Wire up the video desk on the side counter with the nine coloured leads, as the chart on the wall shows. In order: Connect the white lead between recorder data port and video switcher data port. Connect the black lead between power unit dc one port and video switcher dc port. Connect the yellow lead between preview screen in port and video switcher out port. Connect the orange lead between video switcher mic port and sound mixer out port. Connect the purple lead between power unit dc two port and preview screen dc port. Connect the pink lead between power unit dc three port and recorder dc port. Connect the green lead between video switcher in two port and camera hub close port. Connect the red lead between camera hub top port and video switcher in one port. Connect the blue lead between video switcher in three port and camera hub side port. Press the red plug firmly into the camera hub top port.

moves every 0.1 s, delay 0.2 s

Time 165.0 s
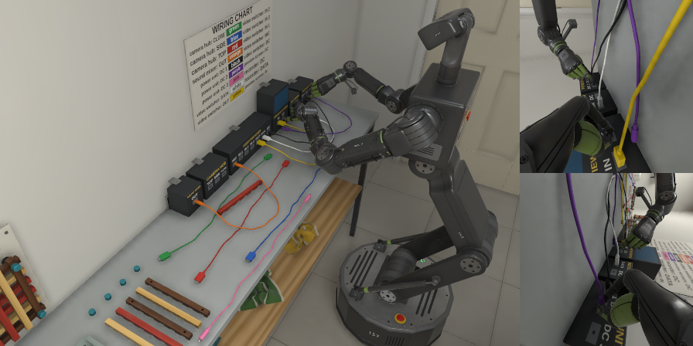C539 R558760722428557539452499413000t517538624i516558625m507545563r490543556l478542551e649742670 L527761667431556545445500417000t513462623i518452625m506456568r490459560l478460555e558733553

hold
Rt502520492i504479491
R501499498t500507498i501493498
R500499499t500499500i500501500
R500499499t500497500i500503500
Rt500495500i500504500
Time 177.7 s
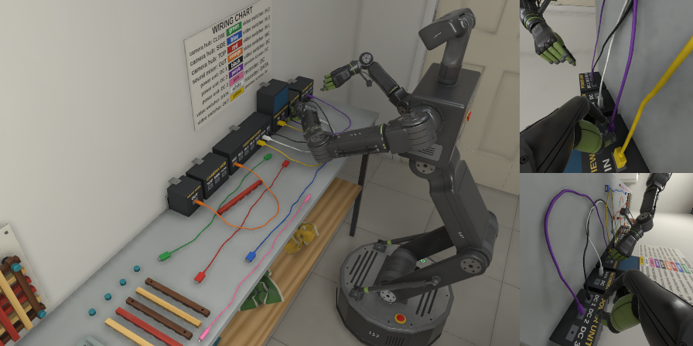C539 R573746714428558540451500413009t516529624i516564626m506543574r490540566l479539560e662747668 L527761668433560543446501416000t516463624i516443627m507455562r490457556l478458551e550720553

L492499501t501471486
L491499501
L490500500
L490500500
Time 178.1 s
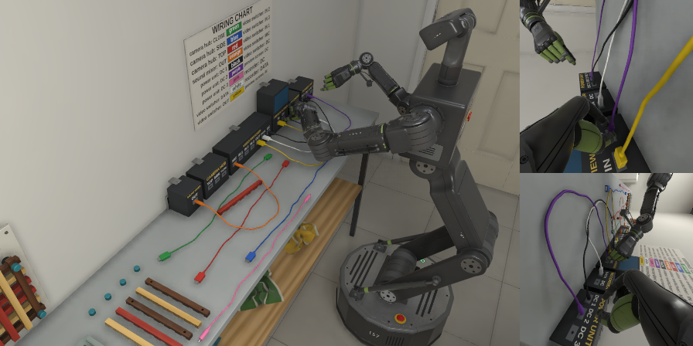C539 R573746713428558540451500413009t516529624i516564626m506543574r490540566l479539560e661746668 L526761668433560544446501416000t518462624i516443627m507455562r490457556l478458551e550719554

hold
hold
Lt499471487
hold
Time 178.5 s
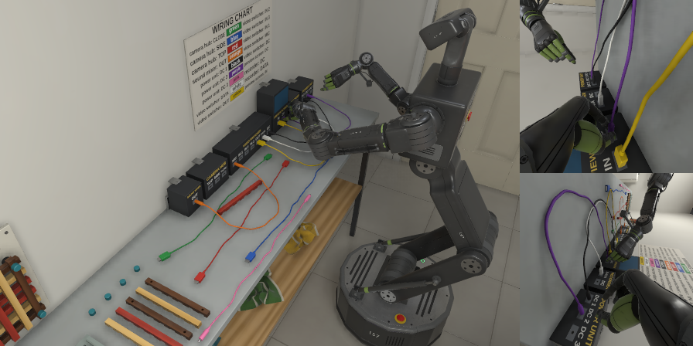C539 R573746714428558540451500413009t516529624i516564626m506543574r490540566l479539560e661746668 L525761669433560544446501416000t517462624i516443627m507455562r490457556l478458551e550719555

hold
L496500498
L499500498
L501500497
L503500497
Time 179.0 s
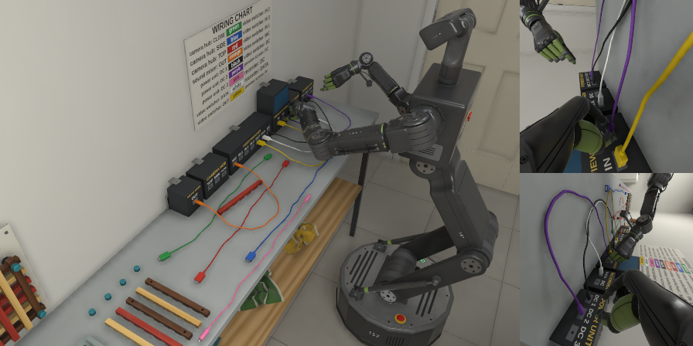C539 R573746714428558540451499413009t516529624i516564626m506543574r490540566l479539560e661746668 L525761669433560544446501416000t517463624i516443627m507455562r490457556l478458551e550719554

hold
L503499498t499478491i504525489
Lt499486495i503518493
Lt499484495i503519493
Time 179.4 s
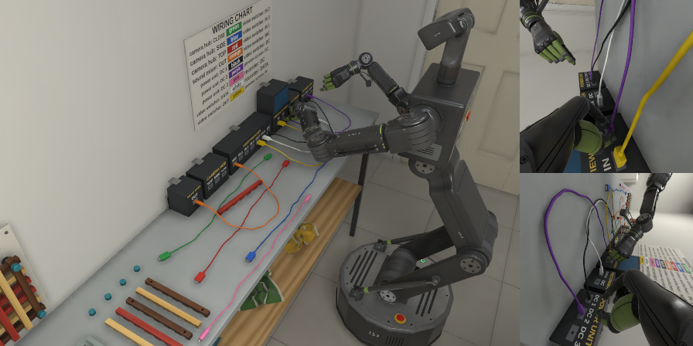C539 R572746714429558540451500413009t516529624i516564626m506543574r490540566l479539560e662747668 L526761668433560543446500416000t515463624i516443627m507455562r490457556l478458551e550720554

Lt500481493i503522491
Lt501484495i502518494
Lt500494498i500506498
L502499499t501501500i498498500
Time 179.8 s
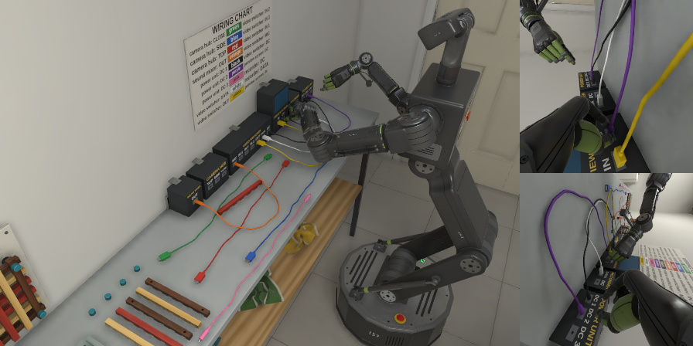C539 R573746714428558540451500413009t516529624i516564626m506543574r490540566l479539560e662747668 L526761668432560543447500415000t513464625i519443627m507455562r490457556l478458551e551720554

L501499499t501503500i499496500
L500498499t501505500i499495500
L500496498t501508499i498492498m500501505r500502504l500500503
L503492496t501506500i498495499m500501504l500501503
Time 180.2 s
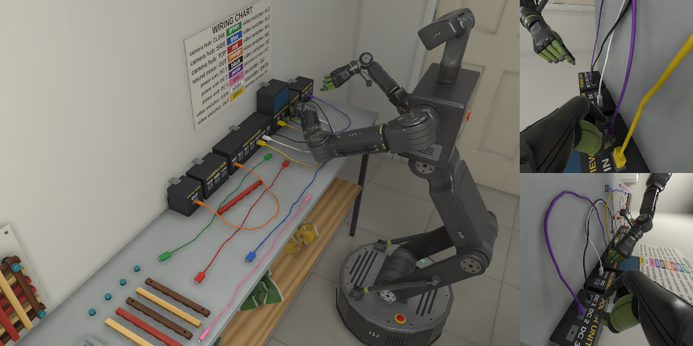C539 R573746714429558540451500413009t516529624i516564626m506543574r490540566l479539560e662747668 L526761668433560543446500416003t513466625i517441627m507455562r490457556l478458551e551720554

L509484492t501502500i499498499m500501507r500502507l501502506
L517477488t501499500m500500503l500501503
L525473484m500502505r500500504l500500503
L529474482i500501500m500501504r500500502l500500502
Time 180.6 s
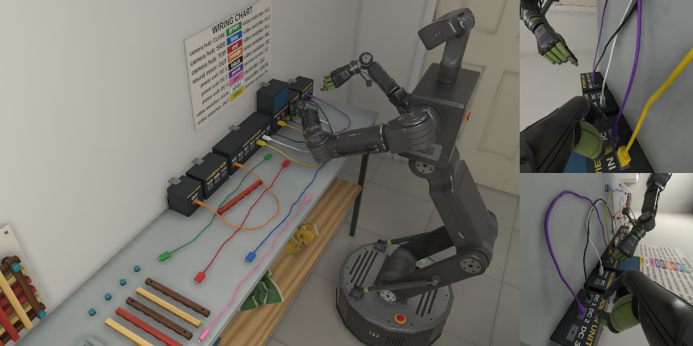C539 R573746714429558540451500413009t516529624i516564626m506543574r490540566l479539560e662747668 L529756666433560543446500416012t514472625i515434626m507456568r490459561l479460556e549720550

L523479485r500500502
L515486490r500500502
L508493495m499499502l500500501
hold
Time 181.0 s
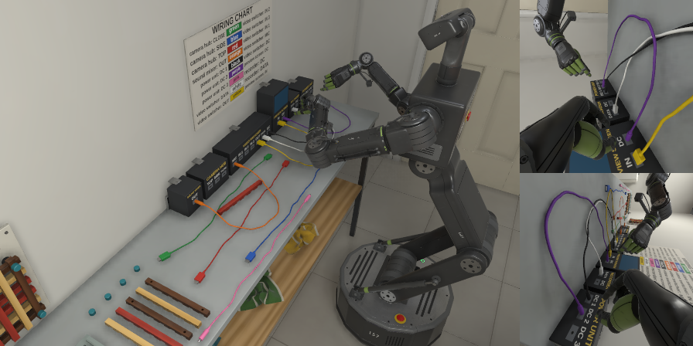C539 R573746713428558540451499413009t516529624i516564626m506543574r490540566l479539560e662747668 L538747660433560543446500416010t515471624i515435626m507457572r490459564l478460558e548721546

L500499498
Ll501501501
hold
B499504500
B498512500
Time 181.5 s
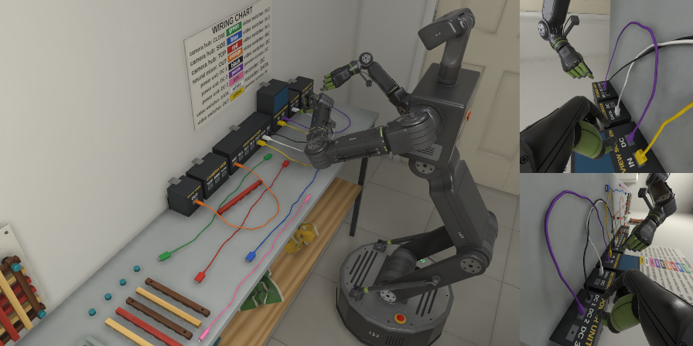C539 R573746714428558540451500413009t516529624i516564626m506543574r490540566l479539560e662747668 L540746659433560543446500416010t515471624i515435626m506457574r490459566l479461559e547721545

R500498497 B498520499
B497528499
B495536500
B494542500
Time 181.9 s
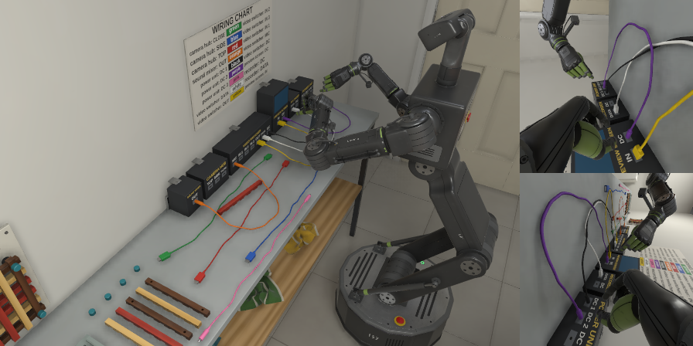C539 R571746708428558540451499413009t516529624i516564626m506543574r490540566l479539560e658747660 L538746654433560543446500416010t515471624i515435626m506457574r490459566l479461560e544721537

B493548499
B493554499
B492559499
B492563499
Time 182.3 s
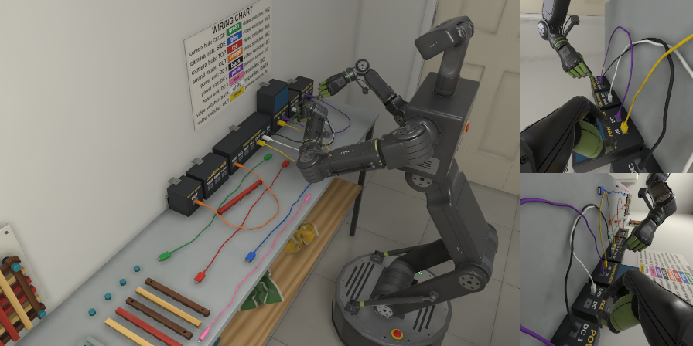C539 R563746690429558540451499413009t516529624i516564626m506543574r490540566l479539560e651747641 L531746636433560543446500416010t515471624i515435626m506457574r490459566l479461560e536721518

B491566499
B491568499
B491569499
B491569499
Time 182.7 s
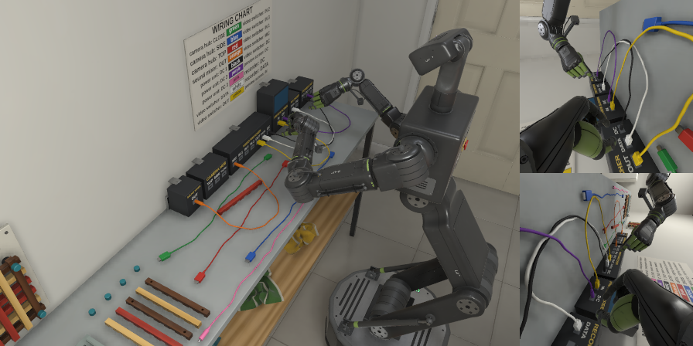C539 R552746664429558540451500413009t516529624i516564626m506543574r490540566l479539560e639747614 L519746610433560544446500416010t515471624i515435626m506457574r490459566l479461560e524721492

B491567499
B491565499
B492563499
B492559499
